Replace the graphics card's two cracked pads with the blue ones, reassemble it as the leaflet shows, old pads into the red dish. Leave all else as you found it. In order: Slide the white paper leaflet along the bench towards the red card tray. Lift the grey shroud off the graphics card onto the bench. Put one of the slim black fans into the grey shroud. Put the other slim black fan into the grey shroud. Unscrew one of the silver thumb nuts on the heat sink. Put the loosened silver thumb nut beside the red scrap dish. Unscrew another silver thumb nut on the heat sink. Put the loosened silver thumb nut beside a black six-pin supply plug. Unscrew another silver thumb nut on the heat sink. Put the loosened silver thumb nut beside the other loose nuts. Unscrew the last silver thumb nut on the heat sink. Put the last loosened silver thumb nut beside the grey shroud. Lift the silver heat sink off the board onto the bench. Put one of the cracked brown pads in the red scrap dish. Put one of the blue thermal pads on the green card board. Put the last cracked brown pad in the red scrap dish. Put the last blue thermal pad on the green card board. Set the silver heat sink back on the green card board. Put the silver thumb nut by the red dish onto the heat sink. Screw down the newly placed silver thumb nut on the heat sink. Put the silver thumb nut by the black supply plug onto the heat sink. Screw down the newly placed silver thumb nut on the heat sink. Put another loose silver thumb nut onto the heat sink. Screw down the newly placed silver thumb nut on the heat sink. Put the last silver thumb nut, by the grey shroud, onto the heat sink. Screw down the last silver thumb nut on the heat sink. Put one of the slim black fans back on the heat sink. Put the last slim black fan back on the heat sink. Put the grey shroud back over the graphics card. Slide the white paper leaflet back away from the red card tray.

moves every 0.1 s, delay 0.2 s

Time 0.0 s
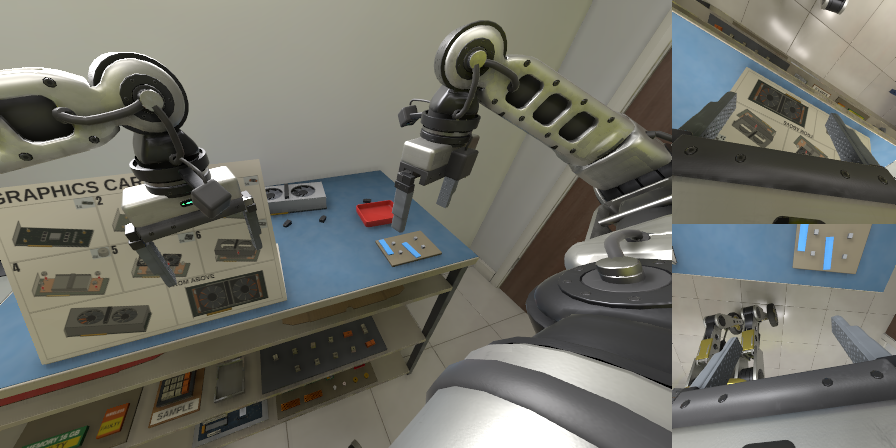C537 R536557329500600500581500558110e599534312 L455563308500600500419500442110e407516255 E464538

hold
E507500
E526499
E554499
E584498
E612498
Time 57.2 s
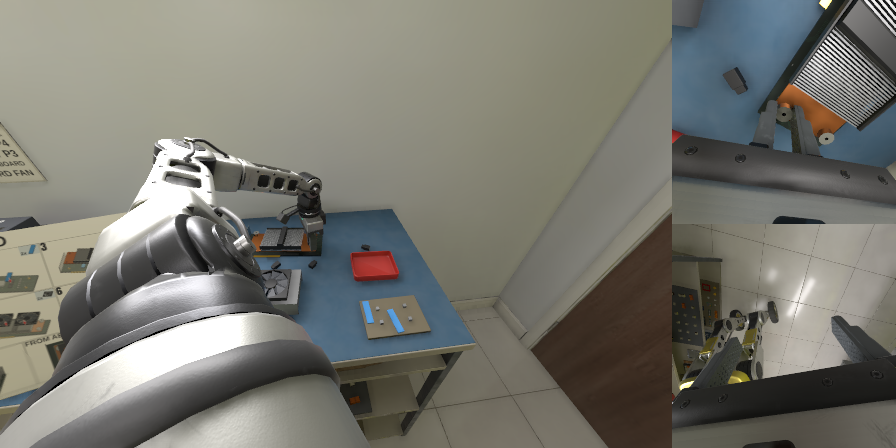C535 R598558186500600500554500416110e577534124 L480622389500600500460500592018e435537341 E557536

L500501500500526500515
L500501500500551500510
L500500500500558500500
L500499500500558500500
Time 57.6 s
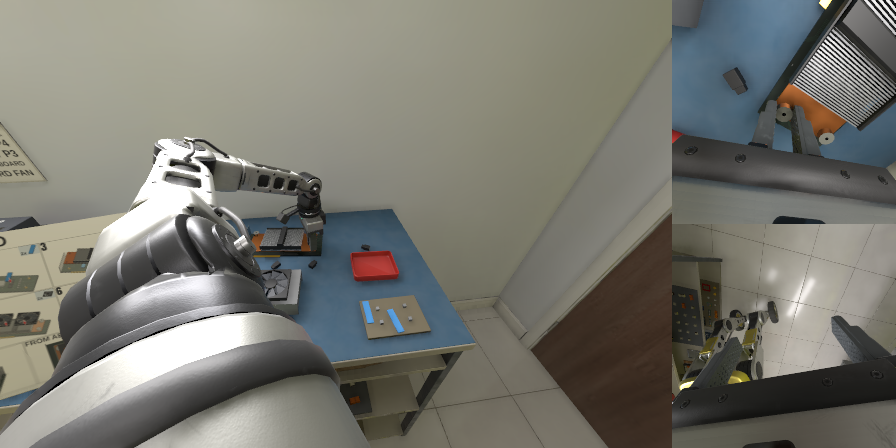C535 R598558186500600500554500416110e577534124 L480623389499600500485500599031e435537341 E557536

L500499500500558500500
L500500500500559500500
L500500501500559500500
L500500500500558500500
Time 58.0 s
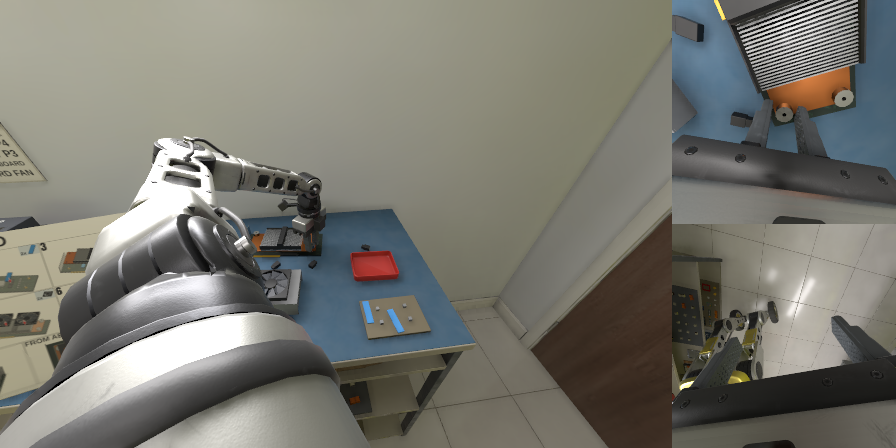C535 R598558186500600500554500416110e577534124 L480622389499600500558500581028e435537341 E557536

L500500500500558500500
L500500500500559500500
L500500500500559500500
L500500500499558500500
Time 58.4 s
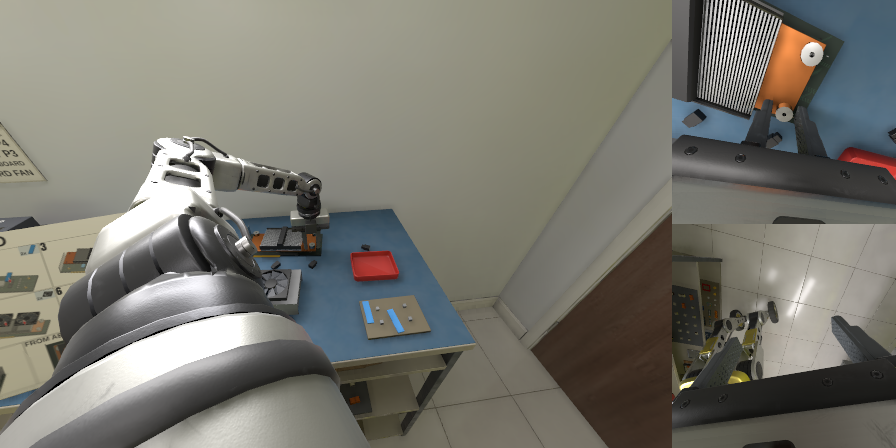C535 R598558186500600500554500416110e577534124 L480622389500600500600500505028e435537341 E557536

L500500500500558500500
L500500500500559500500
L499500500500559500500
L500500500500558500500
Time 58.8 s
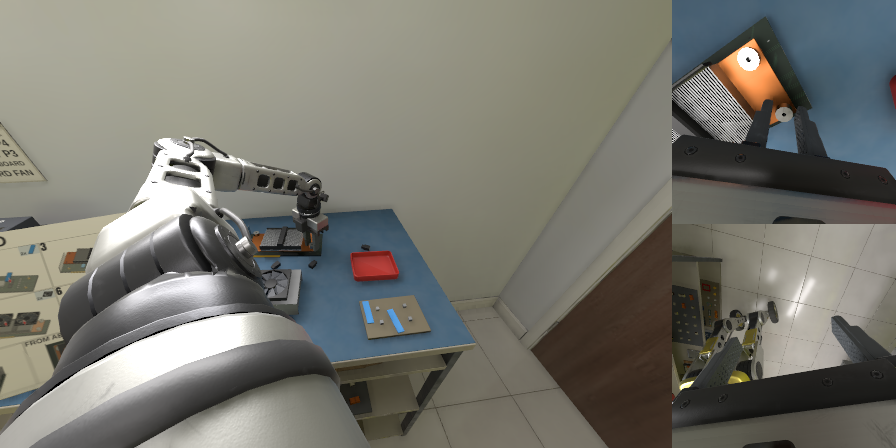C535 R598558186500600500554500416110e577534124 L480623389500600500557500418028e435537341 E557536

L500500500500558500500
L500500500500559500500
L500500500500559500500
L500500500500558501500
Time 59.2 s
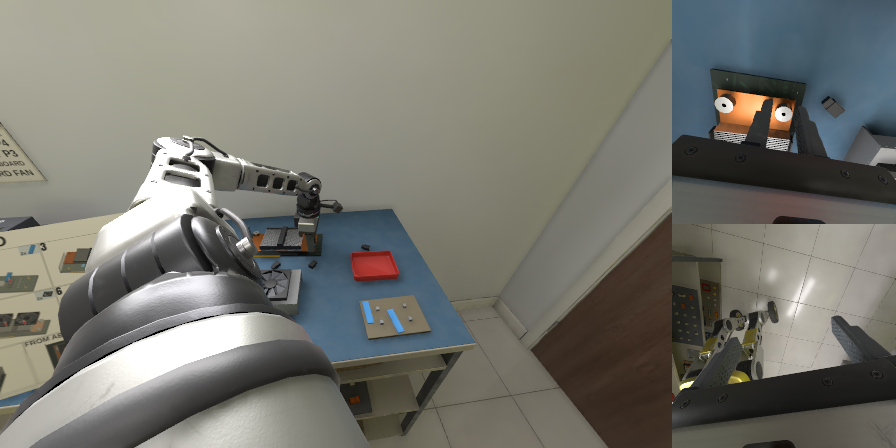C535 R598558186500600500554500416110e577534124 L480622389500600500482500402028e435536341 E557536

L500500500500558501500
L500501500499555500472
L500500500499534500500
L500500500500511500500
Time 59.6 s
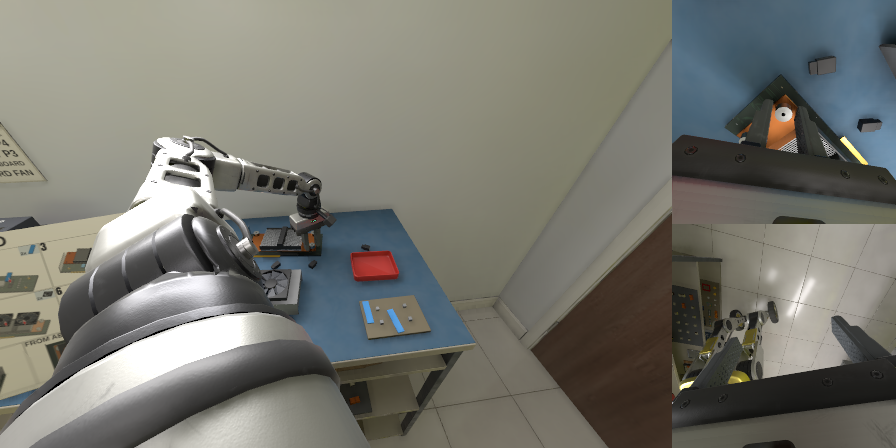C535 R598558186500600500554500416110e577534124 L480622389499600501407500462027e435537341 E557536

hold
L500500500500496500500
L500500500500475500500
L500500500500453500500
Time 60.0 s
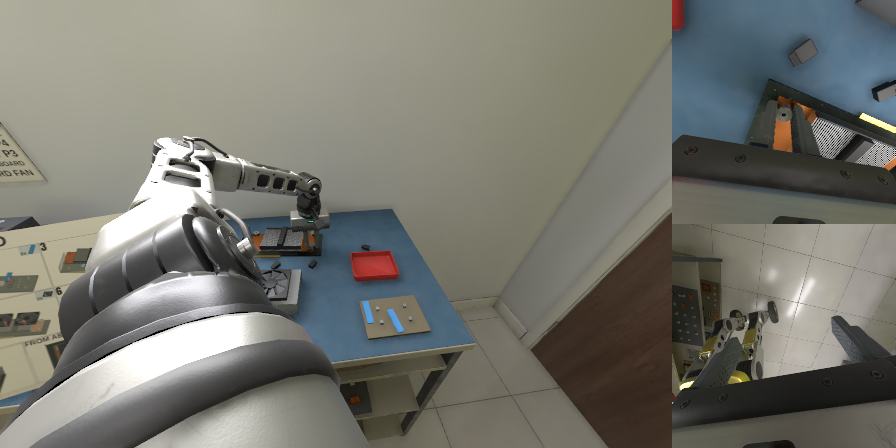C535 R598558186500600500554500416110e577534124 L480623389500600500402500480018e435537341 E557536

L500500500500443500500
L500500500500442500500
L500500500500442500500
L500500500500441500500
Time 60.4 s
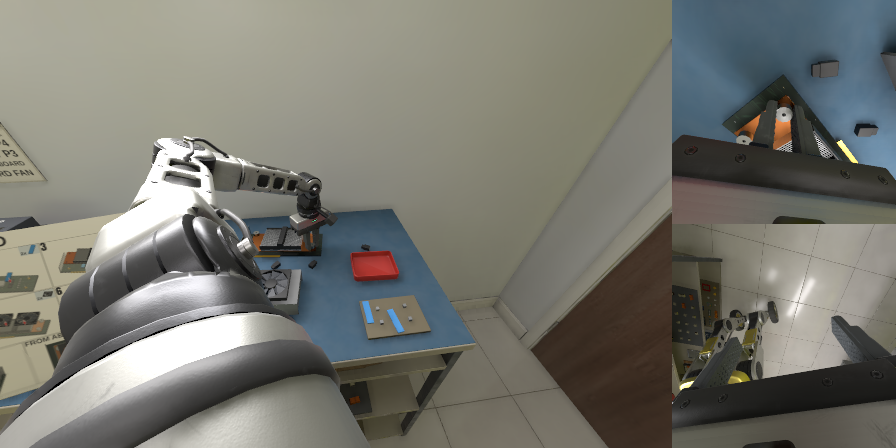C535 R598558186500600500554500416110e577534124 L480622389500600500438500422018e435537341 E557536

L500500500500441500500
L500500500500441500500
L500500500501441500500
L500500500501442500500
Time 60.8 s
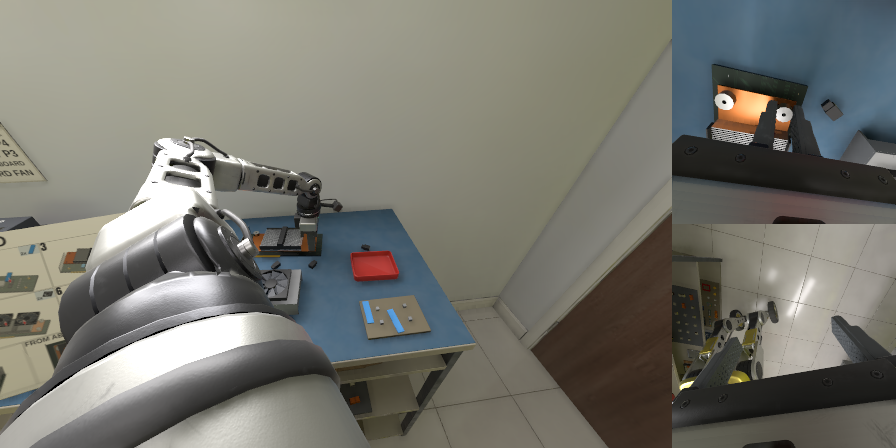C535 R598558186500600500554500416110e577534124 L480622389500600500512500401018e435537341 E557536

L500500500500442500500
L500500500500441500500
L500500500500441500500
L500500500500442500500
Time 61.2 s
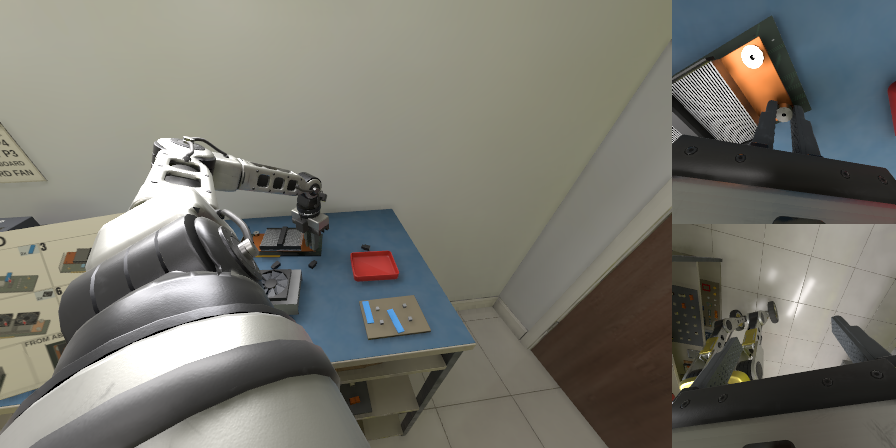C535 R598558186500600500554500416110e577534124 L480622389500600500585500447018e435537341 E557536

L500500500500442500500
L500500500500441500500
L500500500500441500500
L500501500500442500500
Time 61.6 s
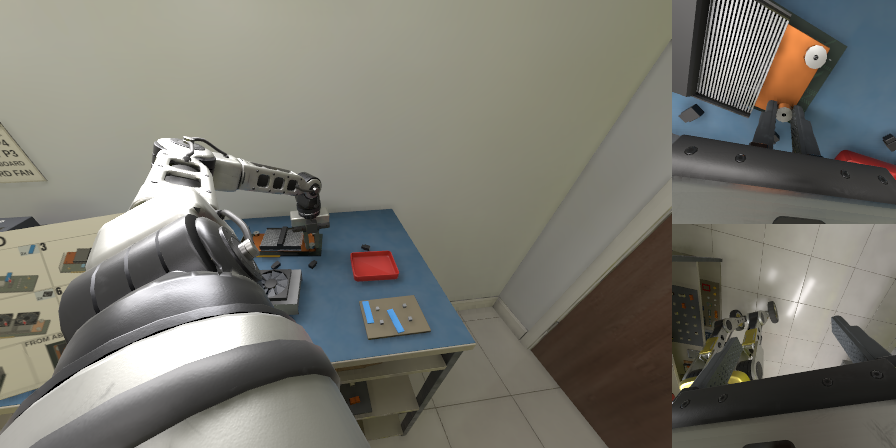C535 R598558186500600500554500416110e577534124 L480622389500600500594500533018e435537341 E557536

L500501500500442500500
L500501500500441500500
L500501500500441500500
L500500500500446500500
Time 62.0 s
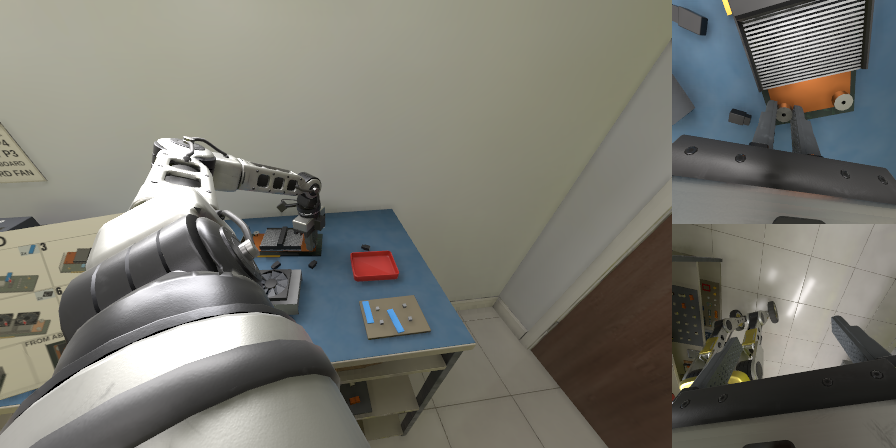C535 R598558186500600500554500416110e577534124 L480622389500600500522500598018e435537341 E557536

L500498500500467500500
L500496500500488500500
hold
hold
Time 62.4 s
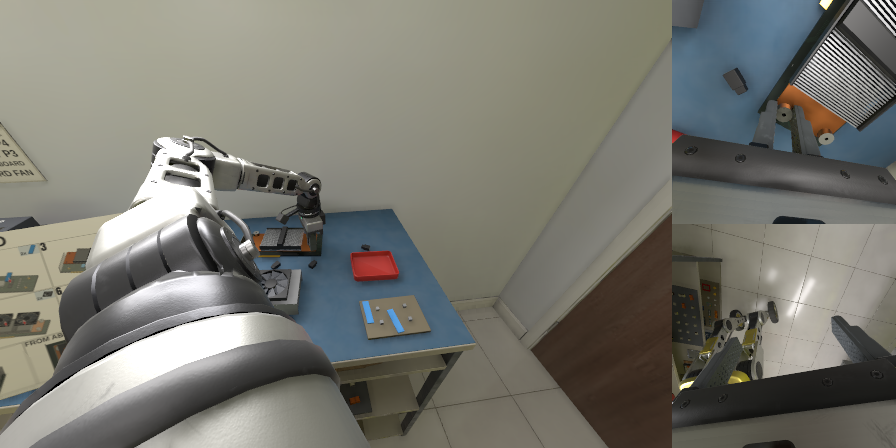C535 R598558186500600500554500416110e577534124 L480622389500600500461500592018e435536341 E557536

hold
hold
hold
L500493500
L501487500500503500500
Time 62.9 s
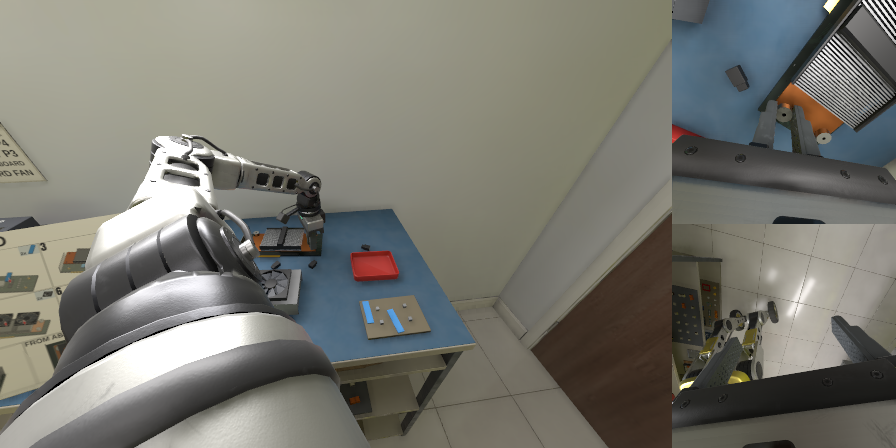C535 R598558186500600500554500416110e577534124 L480621389500600500459500591018e435536341 E557536

L505490500500519500500
L511498498500537500500
L514501498500547501500
L514501498500550500500
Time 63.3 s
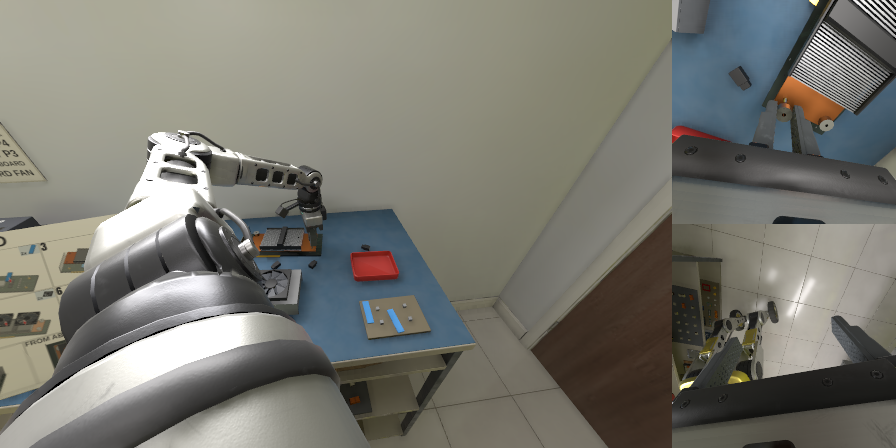C535 R598558186500600500554500416110e577534124 L482618388500600500487500599018e435536341 E557536

L514501497500551500500
L514501498500552500500
L514501498500552500500
L514501498500551500500e507507503
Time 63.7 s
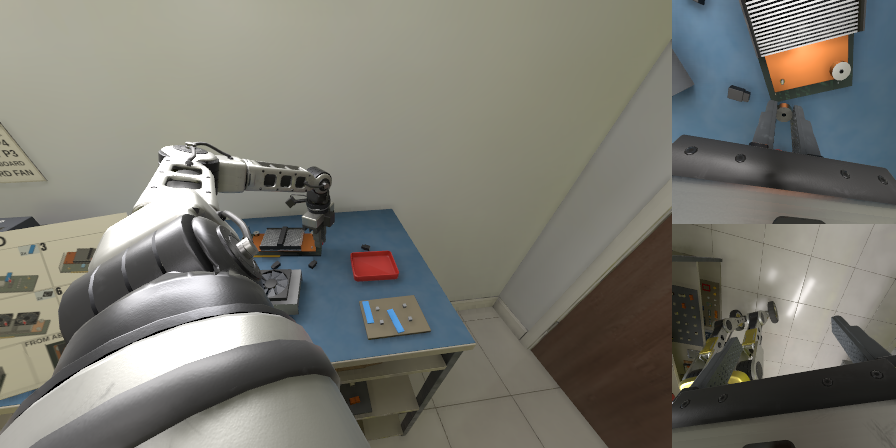C535 R598558186500600500554500416110e577534124 L489618387500600500561500579018e437541342 E557536

L514501497500551500500
L514501497500551500500
L513502498500552500500
L514502498500552500500
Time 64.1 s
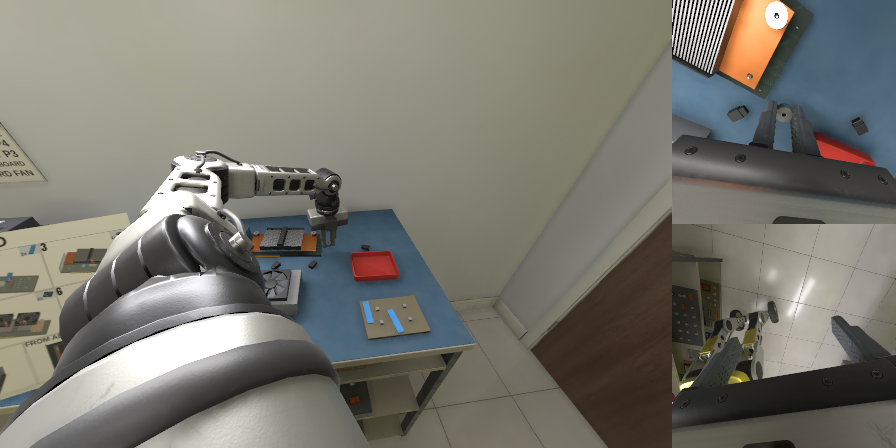C535 R598558186500600500554500416110e577534124 L495619386500600500599500512018e440545343 E557536

L513502498500551500500
L512503498500550500500
L508506499500544500500
L504508500500536500500
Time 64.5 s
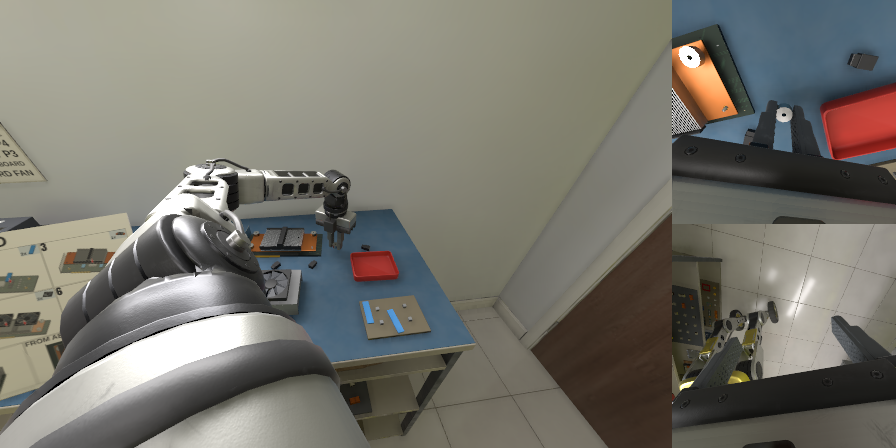C535 R598558186500600500554500416110e577534124 L501620385500600500579500438018e444549344 E557536

L501505500500521500500
hold
L500500500500501500500
hold
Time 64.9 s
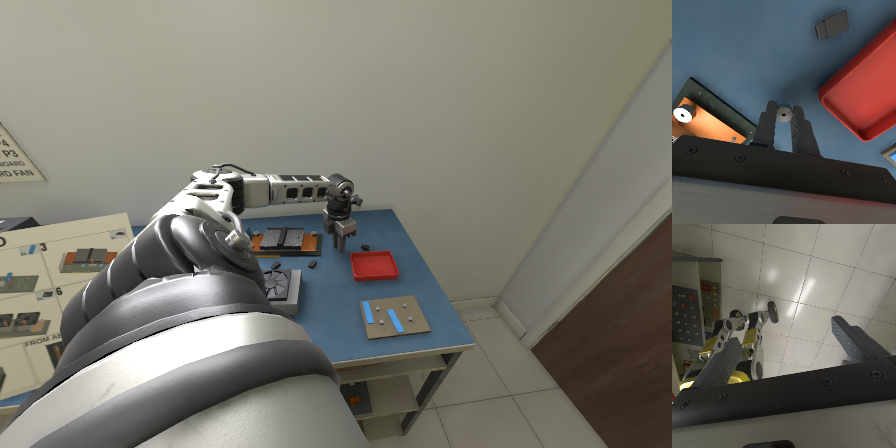C535 R598558186500600500554500416110e577534124 L502622385500600500553501416018e445550344 E557536

L500500500
L500501500
L500507500
L500512500499499500500
L500511500
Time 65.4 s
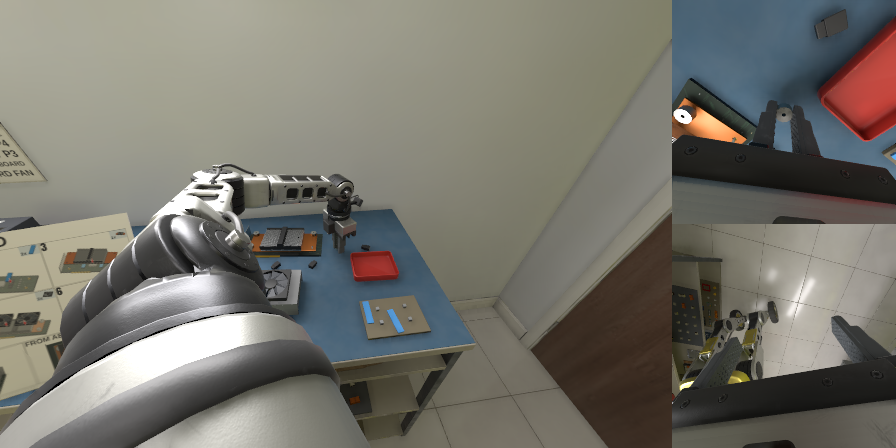C535 R598558186500600500554500416110e577534124 L502623385500600500553500415018e445551344 E557536

L500507500500500500500
L500503500
L500501500
hold
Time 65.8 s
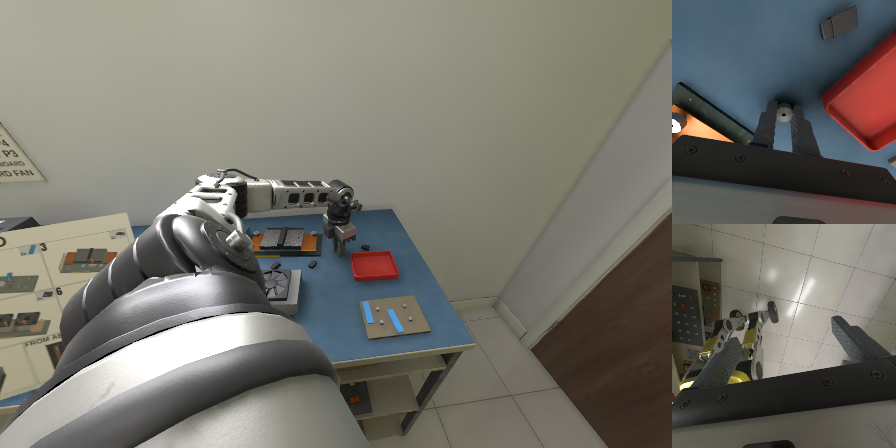C535 R598558186500600500554500416110e577534124 L502627385500600500554500416018e446552344 E557536

hold
L500500500500500500515
L500500500500500500510
hold
hold
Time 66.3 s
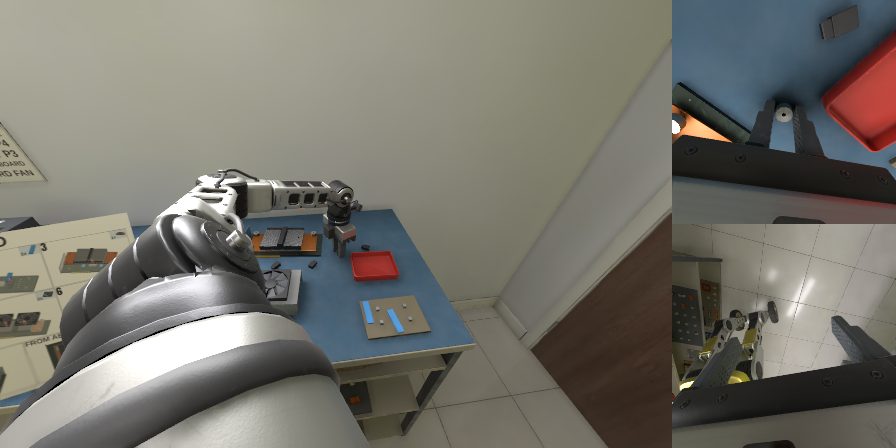C535 R598558186500600500554500416110e577534124 L502627385500600500554500416031e446552344 E557536

L500499500
L500494500
L499487500500501500500
L493483502500508500500
L484483505500517500500
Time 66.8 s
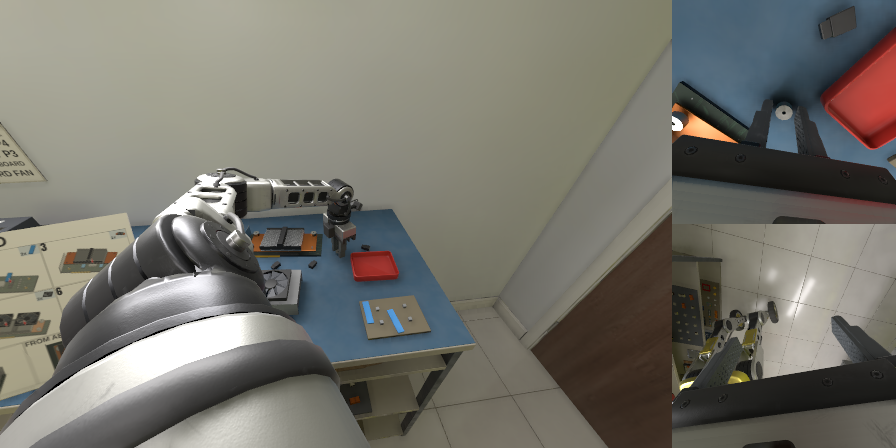C535 R598558186500600500554500416110e577534124 L501624385500600500553500415028e445551344 E557536

L467484509500527500500
L452485513500535500500
L443487515499538500500
L441489516499538499500
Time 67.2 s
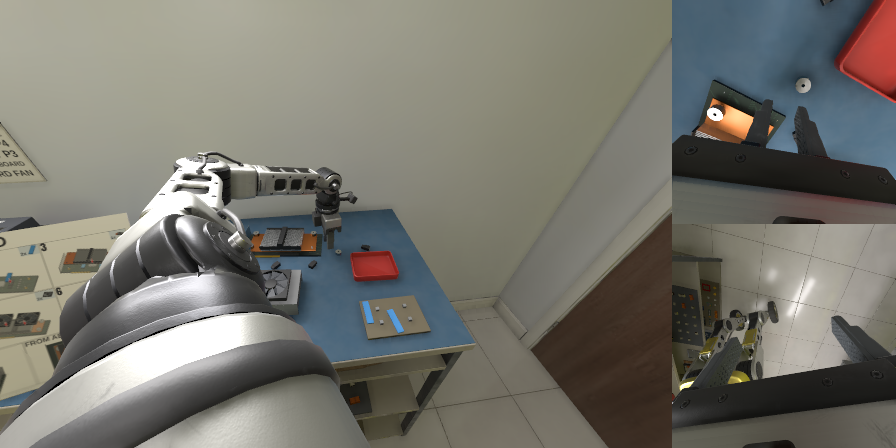C535 R598558186500600500554500416110e577534124 L491618388500600500524500403028e440544343 E557536

L440491517500537499500
L440493517500537500500
L440495517500538500500
L440498516500539500500
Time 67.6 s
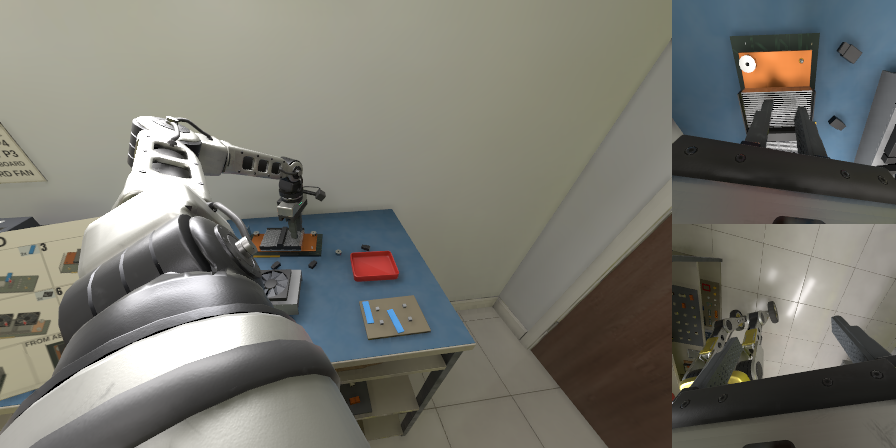C535 R598558186500600500554500416110e577534124 L461613397500600500461500408028e431527339 E557536

L442501516500540500500
L447505515500539500500
L463511510500531501500
L480514505500522501500
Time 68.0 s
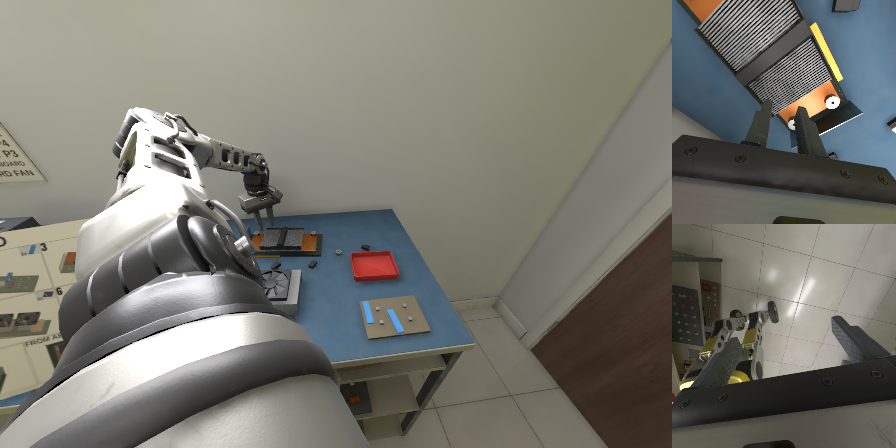C535 R598558186500600500554500416110e577534124 L438613403501600500421500439028e431526338 E557536

L492510502501512500500
hold
hold
hold
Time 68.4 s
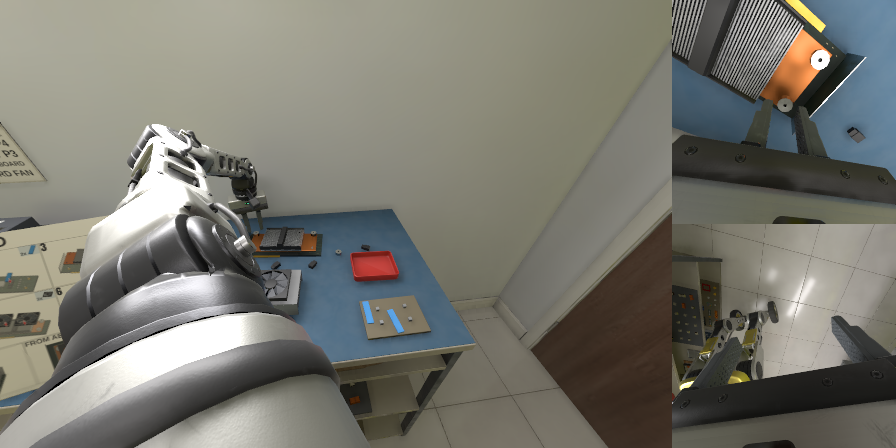C535 R598558186500600500554500416110e577534124 L430617405501600500407501463028e432532339 E557536

L500500500
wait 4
L500509500499506501500
L500516500499511501500
L500515500500508500500
